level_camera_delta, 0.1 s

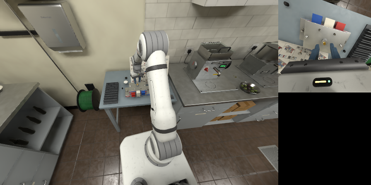R -17 610 637, 0 100 -1, -89 0 -45, 34. Base. Camera 1620, 0 77 64, 100 0 0

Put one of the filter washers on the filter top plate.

R512500497500501500500 B500500500
